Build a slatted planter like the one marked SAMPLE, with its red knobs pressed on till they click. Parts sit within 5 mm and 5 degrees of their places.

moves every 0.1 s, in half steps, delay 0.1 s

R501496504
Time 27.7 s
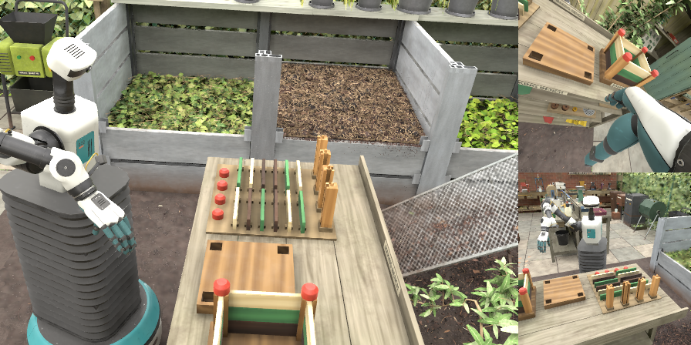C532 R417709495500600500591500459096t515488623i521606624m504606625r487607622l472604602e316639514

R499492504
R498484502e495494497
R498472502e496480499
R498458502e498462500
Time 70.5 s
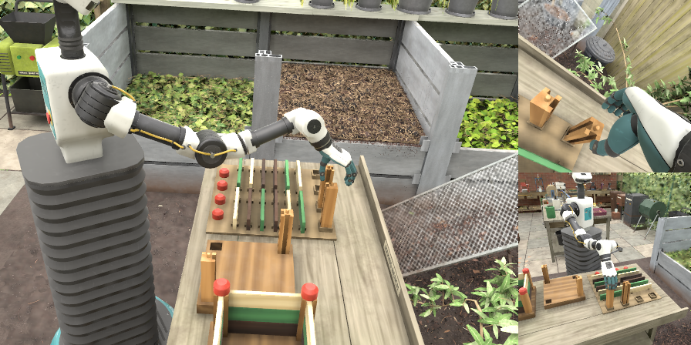C532 R573707577500600500600500498062t515508625i521585626m504585626r487586621l472588609e472678564

R496546501t500511500i500489500m500488500r500488500l500489500
R498544501t500510500i500488500m500487500r500488500l500489500
R496542501t500510500i500486500m500487500r500488500l500488500
R496536501t500510500i500487500m500489500r500489500l500489500
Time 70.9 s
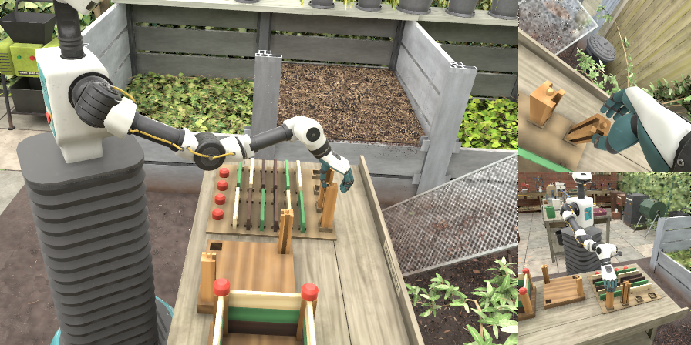C532 R573715577500600500600500498038t515519625i521573626m504572626r487572621l472574609e471680564

R496522501t500511499i500492499r500495500l500495500
Rt501503499i500497499m500499499r500495500l500495500
R496504501t501511497i500493498m500497498r500496500
Rt502518494i499489496m500495497
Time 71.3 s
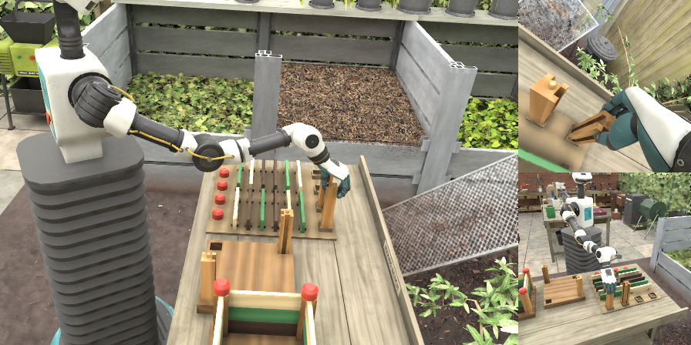C532 R573720577500600500600500498024t515525625i521565626m504564626r487562622l472564609e470681564

Rt502519494i499488496m501494497
Rt502520494i499486495m501491497r500497500l500497500
Ri500486496
Rm500492498
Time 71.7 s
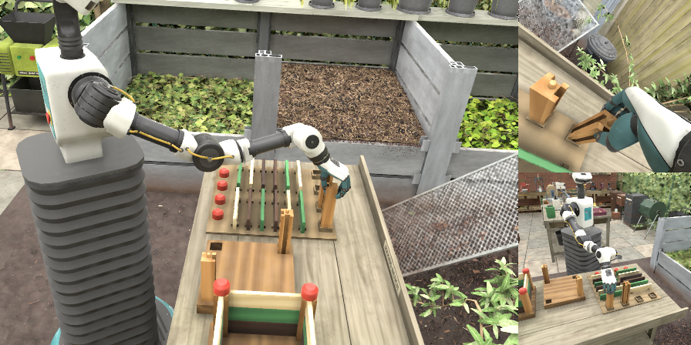C532 R573720577500600500600500498022t515527624i521564625m504563625r487557622l472560609e470681564

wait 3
R494496500
R495474496
R493448488500498500500
R490424464500494500500
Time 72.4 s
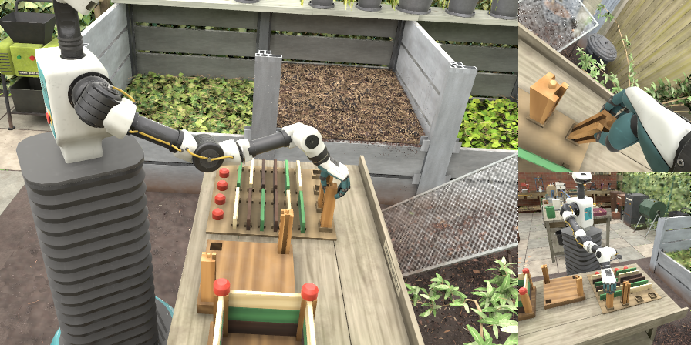C532 R573719577500600500600500498022t515527624i521564626m504563626r487556621l472558609e470681563

R481422438500488500500
R481432431500488500500
R484450443500490500500
R491470468500494500500
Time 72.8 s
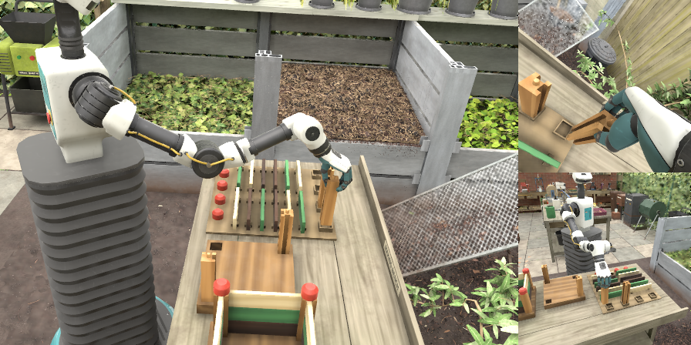C532 R571706567500600500600500504022t515527624i521564626m504563626r487556621l472558609e471682555

hold
hold
hold
hold
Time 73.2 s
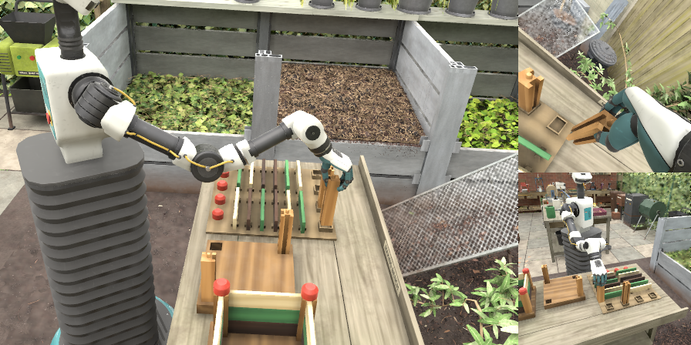C532 R571703563500600500600500507022t515527624i521564626m504563626r487556621l472558609e471682552

hold
hold
R494494498
hold
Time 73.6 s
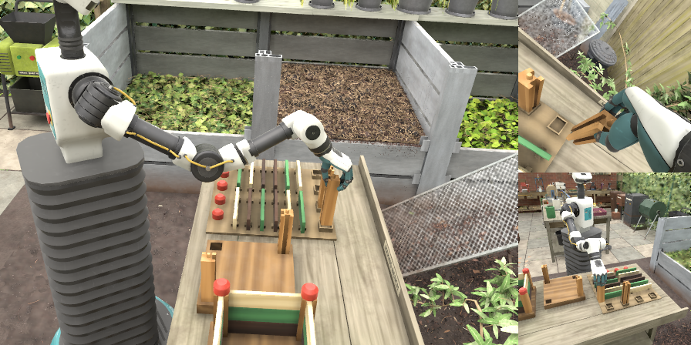C532 R571703563500600500600500507022t515527624i521564626m504563626r487556621l472558609e471682551

hold
hold
hold
B495497496
B486493489
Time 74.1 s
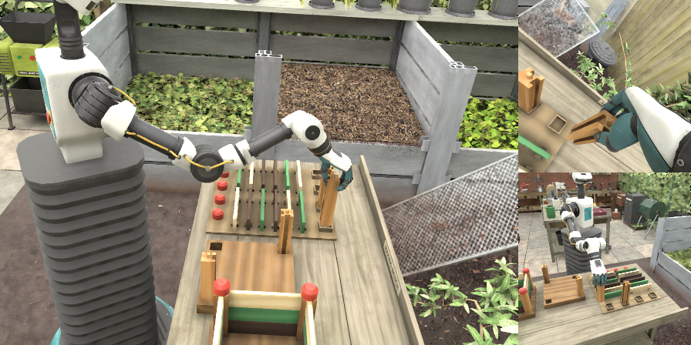C532 R570703562500600500600500507022t515527624i521564626m504563626r487556621l472558609e471682551

R495494496500500500500 B475488482
B466484476
B459480471
R491492496 B457479469
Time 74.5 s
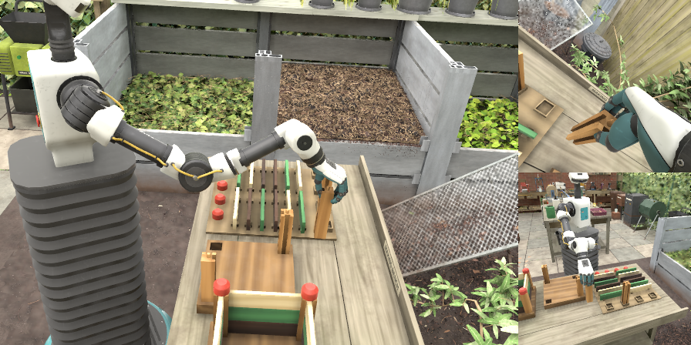C532 R562703542500600500600500501022t515527624i521564626m504563626r487556621l472558609e464683538

B456479468
B459480470
B465483474
B473487479
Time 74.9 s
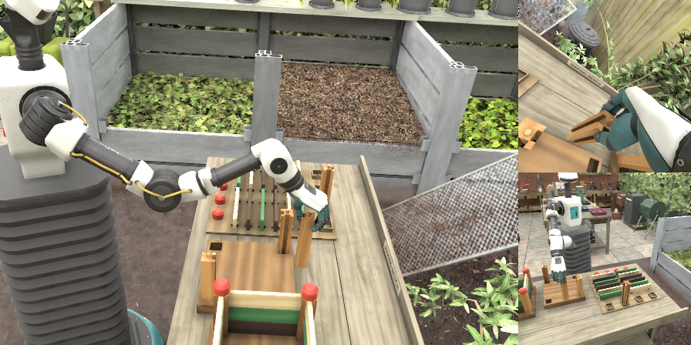C532 R545703509500600500600500492022t515527624i521564626m504563626r487556621l472558609e448682515

B482491486
hold
hold
hold
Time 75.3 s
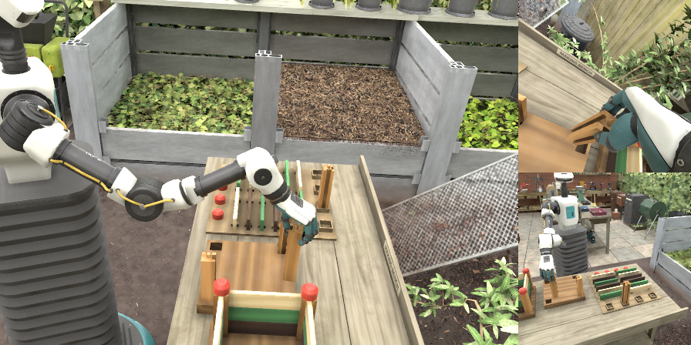C532 R538702497500600500599500489022t515527624i521564626m504563626r487556621l472558609e439682505

hold
hold
hold
Rm500491496
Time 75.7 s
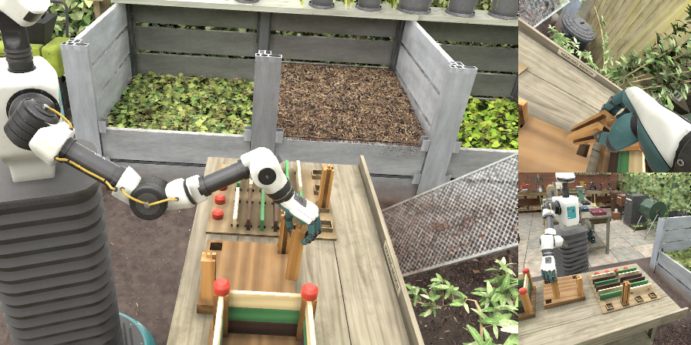C532 R539703499500600500599500489022t515527624i521564626m504563626r487556621l472558609e440682505

hold
hold
hold
R485506474500492500500
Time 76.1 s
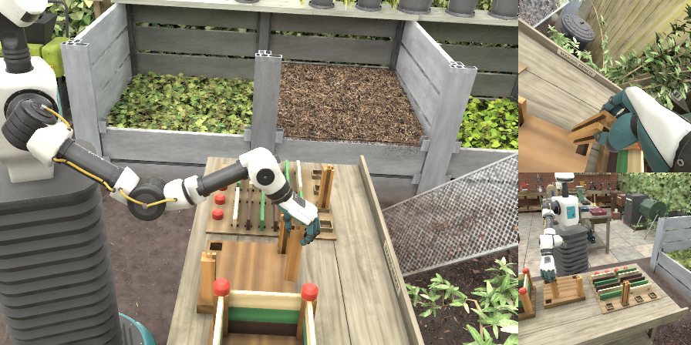C532 R539703498500600500599500489022t515526624i521563626m503563626r487556621l472558609e440682505

R472516444498482498500
R467524425498478498500
R471522436500480498500
R482514462500488498500
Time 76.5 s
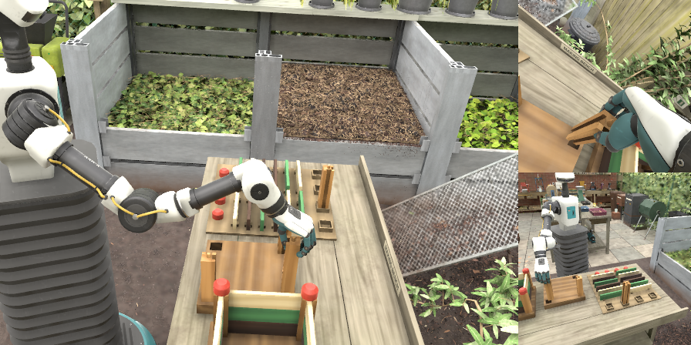C532 R535707488501600499600499500022t515526624i521563626m503563626r487556621l472558609e436685496

R491502489
hold
hold
hold
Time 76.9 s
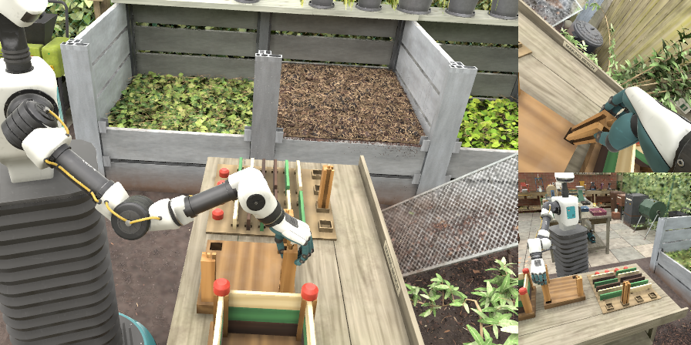C532 R534709485502600499600498503022t515526624i521563626m503563626r487556621l472558609e433686490

hold
R496504500
R498512502500498500500
R498516504
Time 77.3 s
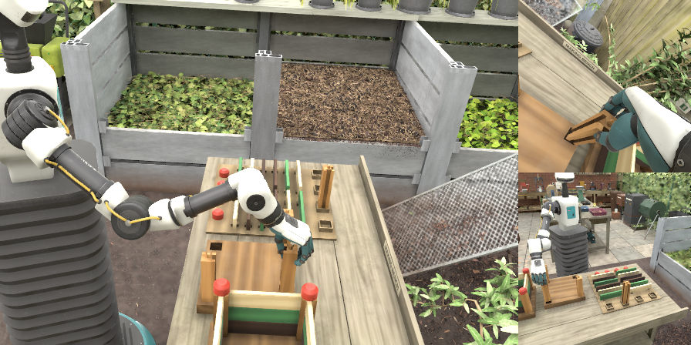C532 R534709485502600500600498503022t515526624i521563626m503563626r487556621l472558609e433686490

R498514504
R498516502
R498518502
R496524502
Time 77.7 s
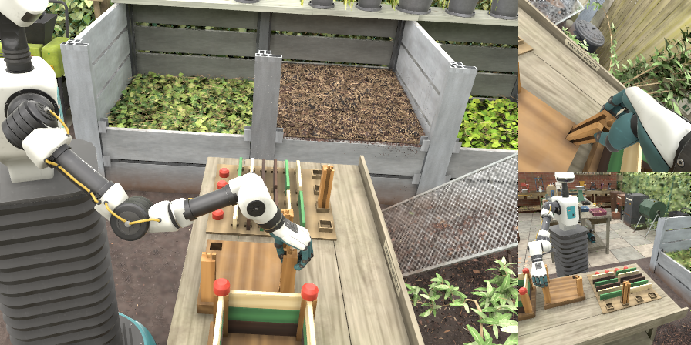C532 R534713485501600500600499504022t515526624i521563626m503563626r487556621l472558609e432687490

R496526502
R496526502
R498520502
R498510502
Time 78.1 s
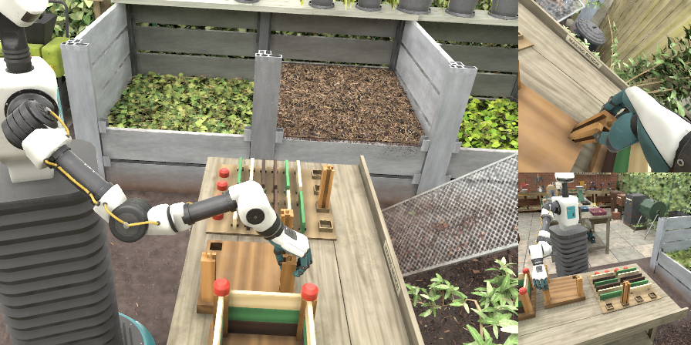C532 R534719485501600500600499504022t515526624i521563626m503563626r487556621l472558609e431689491

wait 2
R496500500t501510498i499493498m501496498
Rt500499500i500499500m500499500
Rt500498500i500502500m500502500r500502500l500502500
R496500502t500496500i500504500m500504500r500505500l500505500
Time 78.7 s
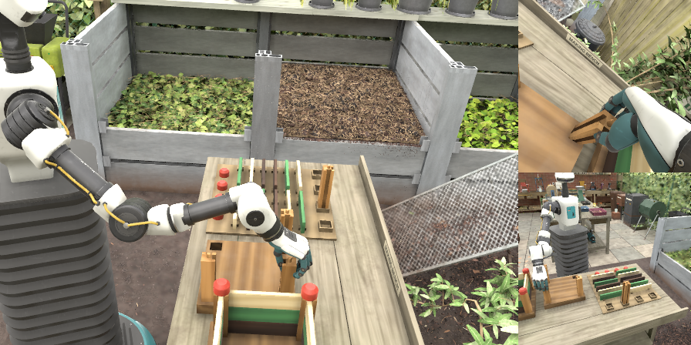C532 R534720485502600500600498504023t515526624i521564626m504563626r487556621l472558609e431689491

Rt500491500i500512500m500511500r500517500l500515500
Rt500478500i500521499m500517500r500522501l499524501
Rt500477499i500517499m500517499l500519500
Rt500482499m500511500r500513500l502510499
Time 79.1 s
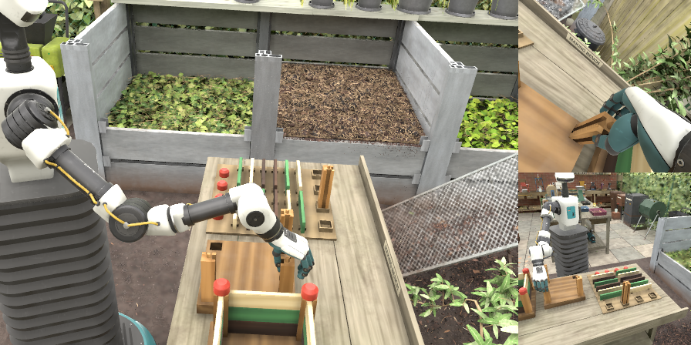C532 R534720485501600500600499504044t515516624i521577626m504574626r487572622l472574610e431689491

Rt500499500i500502500m500505500r500508499l501506499
Rt500506501
Rt500507501
Rt500504500
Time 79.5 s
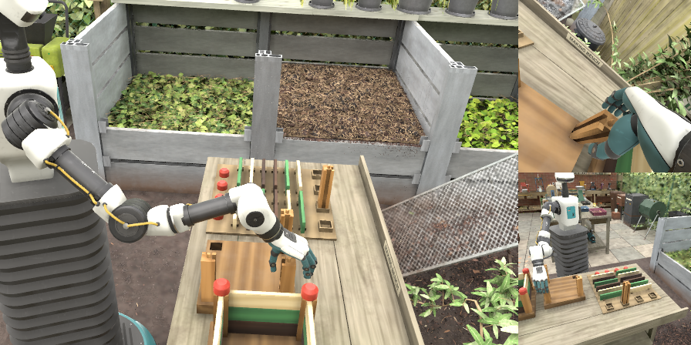C532 R534720485501600500600499504067t515504624i521586625m504585625r487585622l472588609e431690491

R498480502t500502500
R498452502
R501420506500502500500
R504402517500508500500
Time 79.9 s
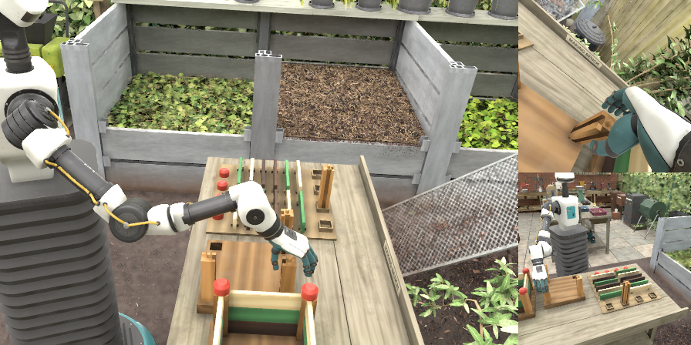C532 R534717485501600500600499504063t515508624i521586625m504585625r487586621l472588609e432689491

R512408532500514500500
R519434547500518502500
R519464545500516502500
R509482527
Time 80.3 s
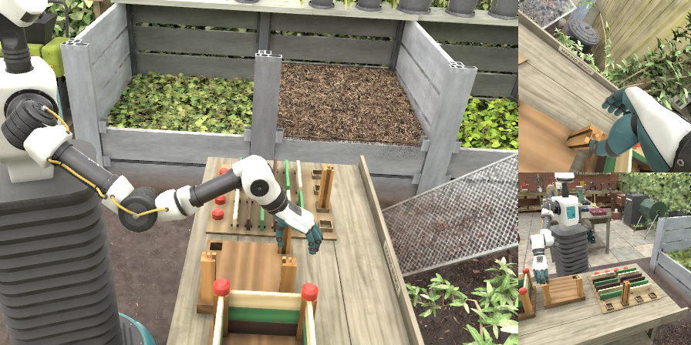C532 R536701490501600500600499496063t515508624i521586625m504585625r487586621l472588609e438683497

hold
hold
hold
R498496502
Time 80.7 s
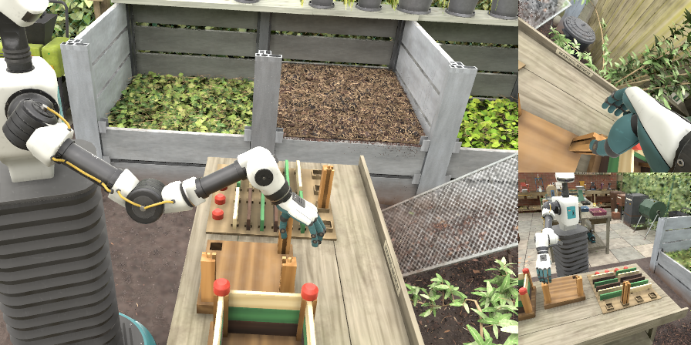C532 R538700493501600499600499492063t515508624i521586625m504585625r487586621l472588609e439681500

B504504502
B511512506
B520522510
B527530513
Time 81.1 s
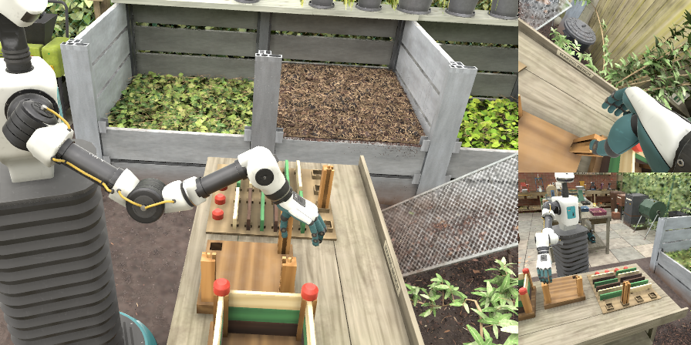C532 R539699495501600500600499493063t515508624i521586625m504585625r487586621l472588609e441681504

B534538517
B539543520
B542547521
B543549522
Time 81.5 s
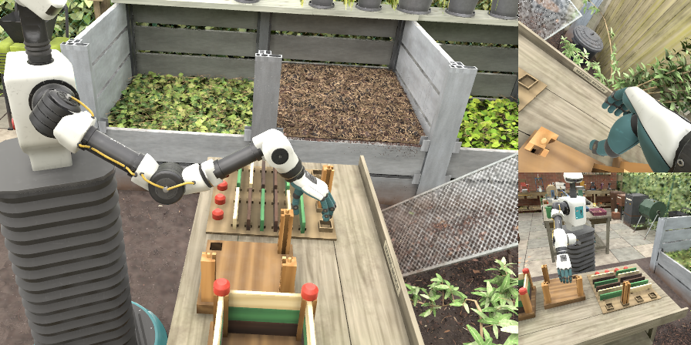C532 R549699524501600500600499498063t515508624i521586625m504585625r487586621l472588609e451681527

B544551523
B543549523
B541546521
B537541518
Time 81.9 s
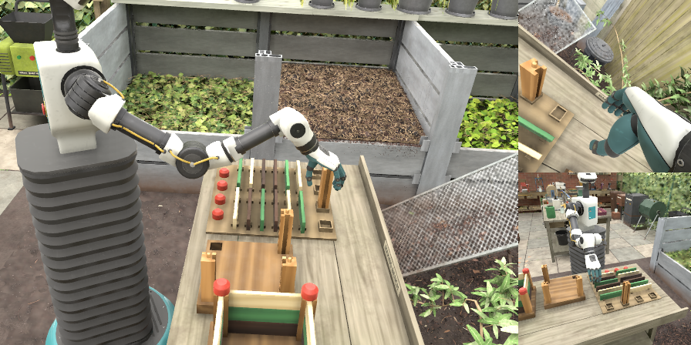C532 R562700562501600499600499504063t515508624i521586625m504585625r487586621l472588609e463681558

B532535516
B525527513
B517519510
B510510506
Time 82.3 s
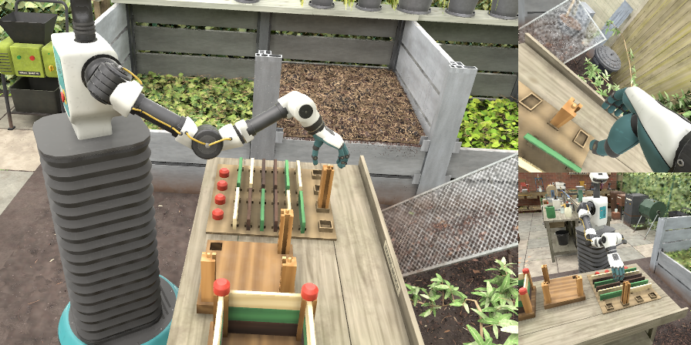C532 R567699592501600499600499509063t515508624i521586625m504585625r487586621l472588609e470681581

hold
hold
hold
hold
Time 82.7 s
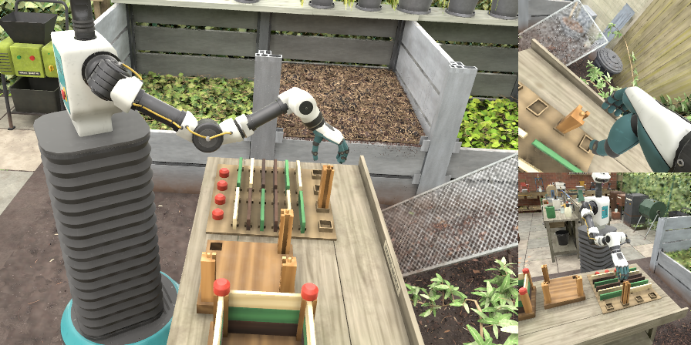C532 R569699595501600500600499510063t515508624i521586625m504585625r487586621l472588609e472680585

hold
hold
hold
hold
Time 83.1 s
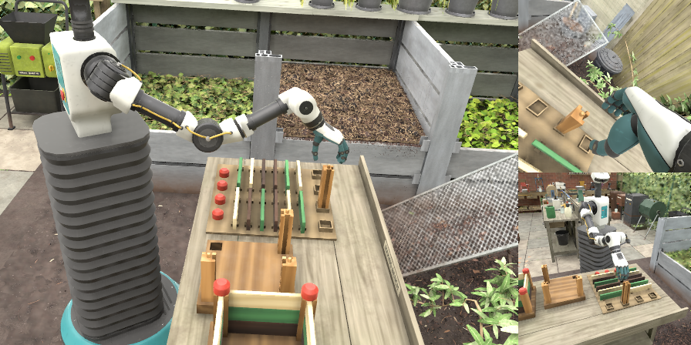C532 R569699596501600499600499510063t515508624i521586625m504585625r487586621l472588609e472680586

hold
hold
R506506502
R511522518500506500500
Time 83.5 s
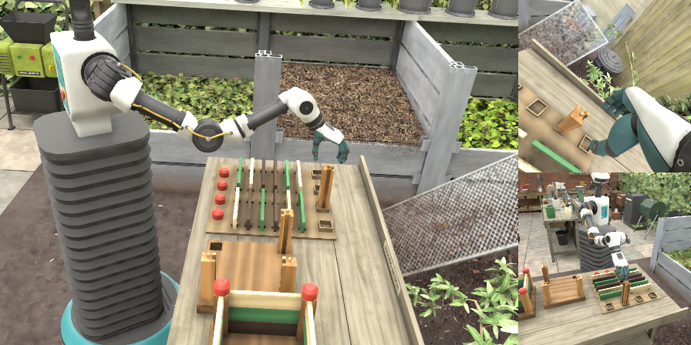C532 R569699595501600500600499510063t515508624i521586625m504585625r487586621l472588609e472680585

R517542534501514502500
R518552543501518502500
R518548539500516500500
R513532525500510500500
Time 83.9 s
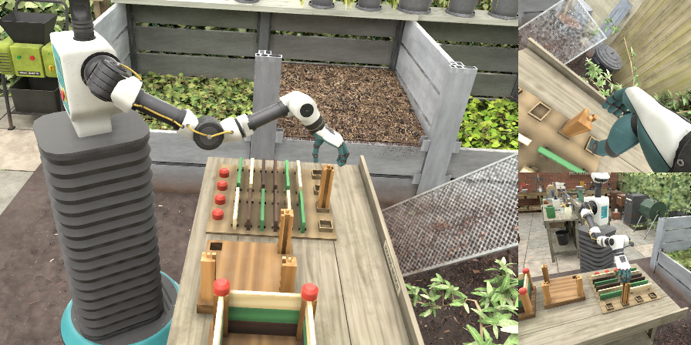C532 R570705601500600500600500503063t515508624i521586625m504585625r487586621l472588609e472680591

hold
hold
hold
hold
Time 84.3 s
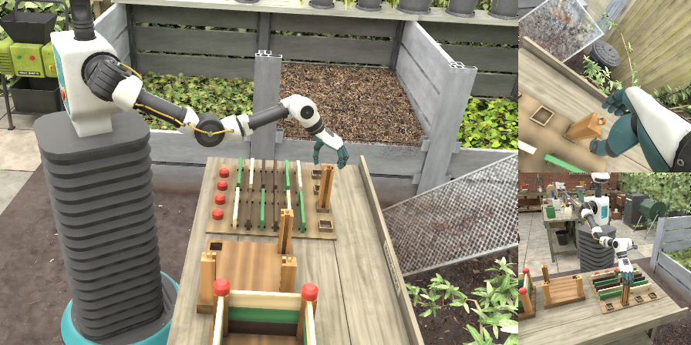C532 R571709604500600500600500498063t515508624i521586625m504585625r487586621l472588609e472680594

hold
R506526500t500506500i500494500m500494500r500494500l500495500
R506546500t500512500i500488500m500488500r500488500l500489500
R504562499t500512500i500488500m500488500r500488500l500490499
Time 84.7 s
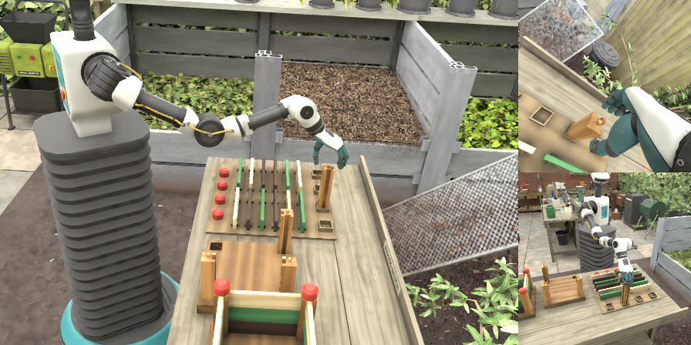C532 R571709604500600500600500498060t515509624i521584625m504584625r487584621l472586610e472680594

R506554500t500511500i500488500m500488500r500488500l500490499
R506538500t500510500i500488500m500487500r500488500l500489500
Rt500510500i500488500m500488500r500489500l500488500
R504506499t500504499i500499499m500500499r500497500l500495500
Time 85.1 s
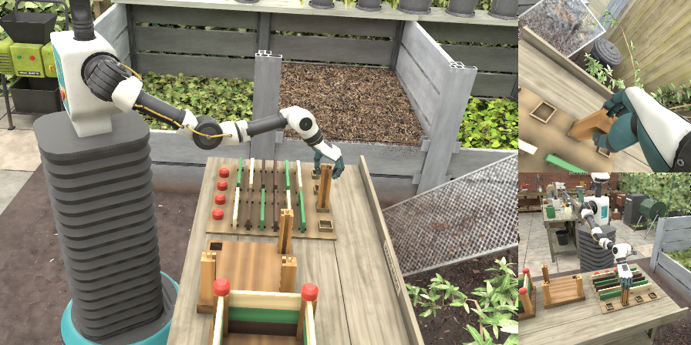C532 R571719604500600500600500498033t515521625i521569626m504569626r487568622l472571609e470682595

Rt501514496i500498498m501500498
Rt502522493i499494497m501498497
Ri499490497m501494497
Rt501519495i499486497m500490497r500498500l500498500
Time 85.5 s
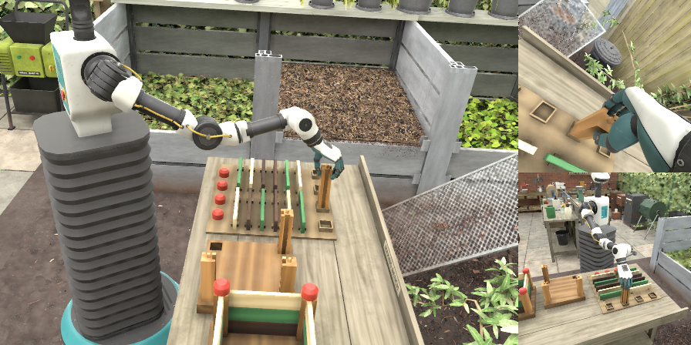C532 R571719604500600500600500498031t515524624i521571625m504571626r487565622l472566609e470682594

Ri500485497
Ri500486497
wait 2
R506500500
R506476500
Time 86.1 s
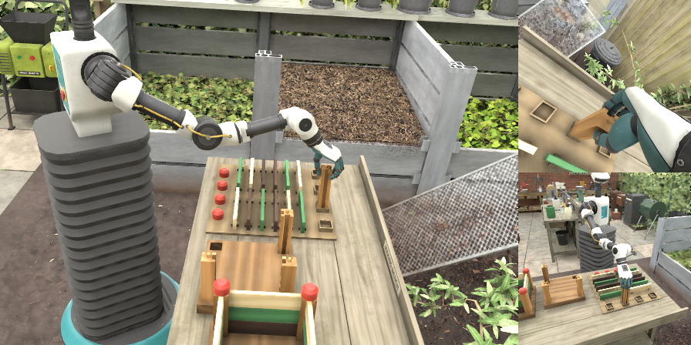C532 R571719604500600500600500498031t515524624i521569625m504570625r487563622l472564609e470683594

R504444499
R494414498500498500500
R476406495500494500500
R447424490500486500500
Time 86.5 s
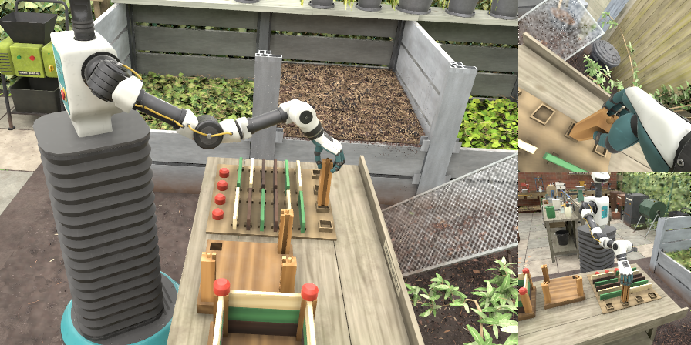C532 R570710604500600500600500498031t515524624i521569625m504569625r487563622l472564609e471681594

R422450489499478502500
R416474489499478502500
R428482491501480502500
R456492495501488502500
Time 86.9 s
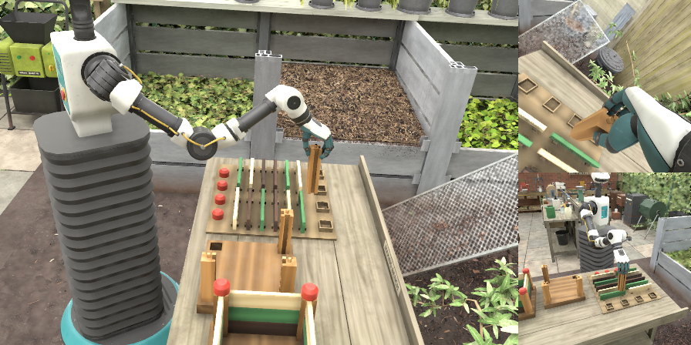C532 R557698602501600500600499510031t515523624i521569625m504569625r487563622l472564609e466689585

hold
hold
hold
hold
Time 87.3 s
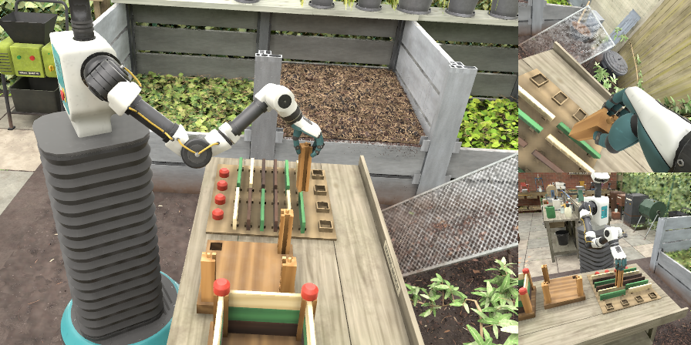C532 R551697602500600500599500515031t515523624i521569625m504569625r487563622l472564609e464692580

hold
hold
R507504498
R511506497
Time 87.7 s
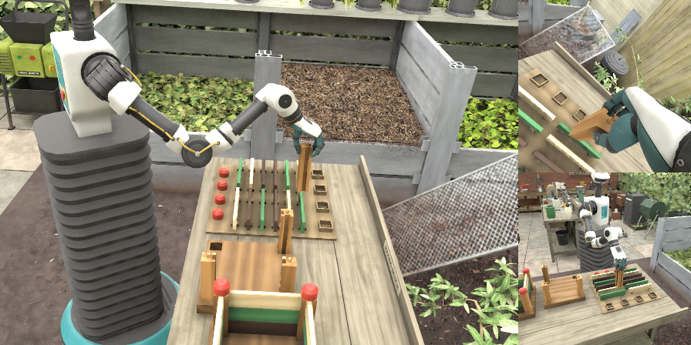C532 R551697602500600500599500515031t515523624i521569625m504569625r487563622l472564609e464692580

R511506497
R509504498
hold
hold
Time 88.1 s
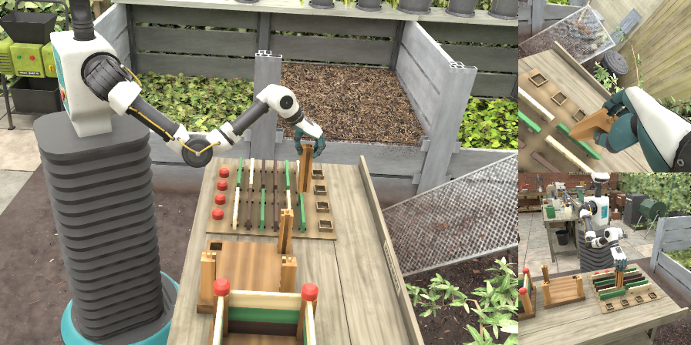C532 R552698601500600500599500515031t515523624i521569625m504569625r487563622l472564609e464692580

hold
B495500493
B485501479
B472502461
B461503446
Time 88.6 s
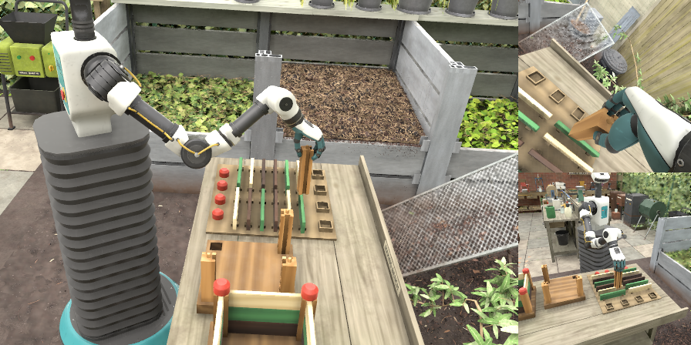C532 R551699597499600500599501513031t515524624i521569625m504569625r487563622l472564609e461692577

B453504435
B448506430
B450506433
B456505441
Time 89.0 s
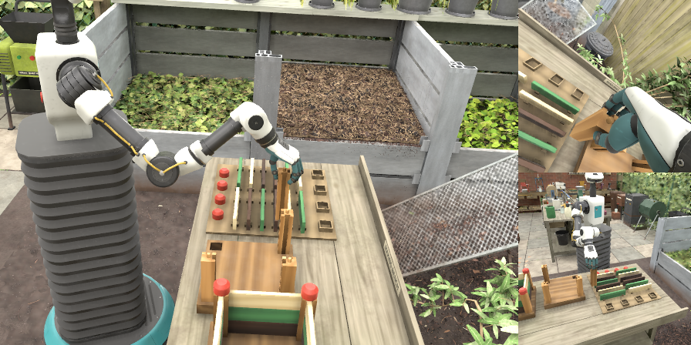C532 R526699558500600500600500495031t515524624i521569625m504569625r487563622l472564609e434693557

B467503453
B479501470
hold
hold
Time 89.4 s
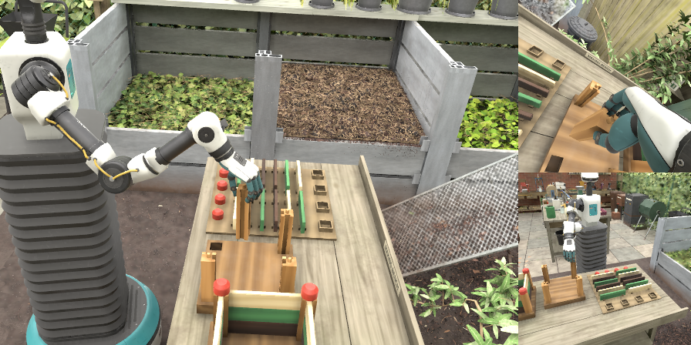C532 R500698534500600500598500481031t515523624i521569625m504569625r487563622l472564609e411692545

hold
hold
hold
Rt502520495m500492498
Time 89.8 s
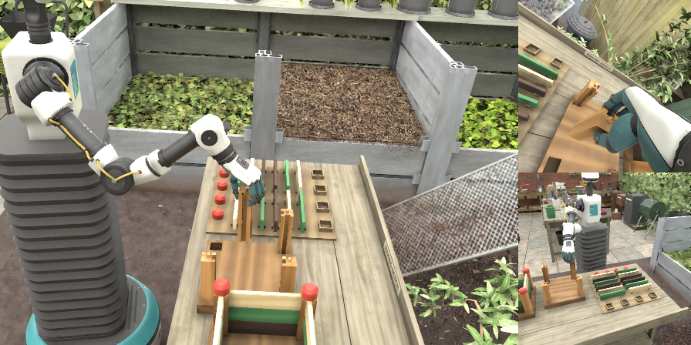C532 R503699533499600500598501481031t515524624i521569625m504569625r487563622l472564609e411692545

hold
hold
hold
hold
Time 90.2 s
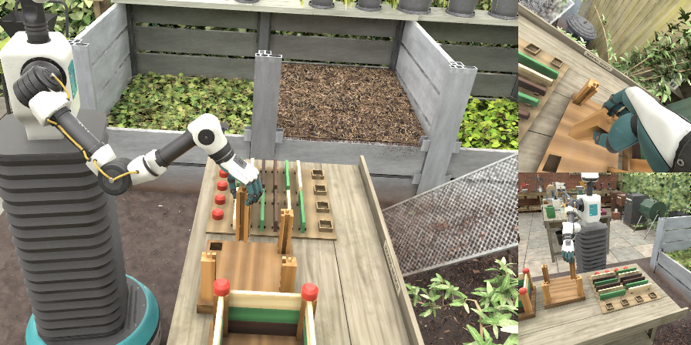C532 R501699533500600500598500481031t515523624i521569625m503569626r487563622l472564609e410692544

hold
R472506507500494500500
R449518512500488502500
R425532518500480502500
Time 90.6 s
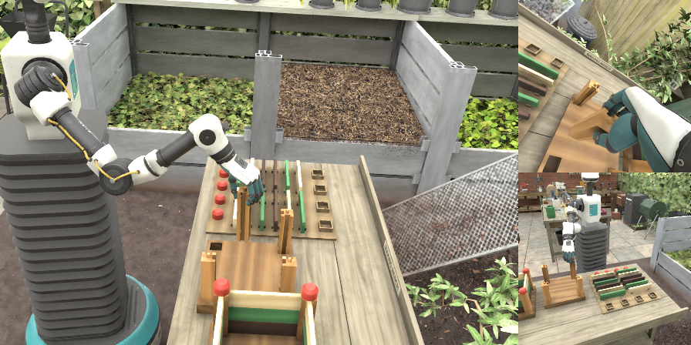C532 R501699534500600500598500482031t515523624i521569625m503569626r487563622l472564609e409693544

R417536520502478502500
R425536520502480502500
R441530517502484502500
R469518512
